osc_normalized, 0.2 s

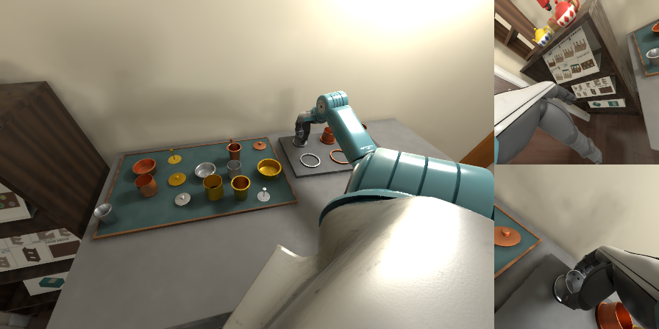R 354 -698 855, 3 2 -100, 71 -71 1, 40, tips 15 18 124, 21 73 125, 4 73 125. L 516 257 1015, 0 0 -100, -100 0 0, 96, tips 15 12 123, 21 -106 124, 4 -106 125. Base. Head -52 45. Camera 132 -64 1329, 44 -55 -71, -79 -62 0

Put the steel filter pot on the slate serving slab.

[0.000, 0.000, 0.000, 0.000, 0.000, 0.042, 0.45, -0.016, -0.093, 0.018, -0.003, 0.059, 0.015, -0.002, 0.015, 0.009, 0.000, 0.000, 0.000, 0.000, 0.000, 0.000, -1.00, 0.000, 0.000, 0.000, 0.000, 0.000, 0.000, 0.000, 0.000, 0.000, 0.000, 0.000, 0.000, 0.000, 0.000]
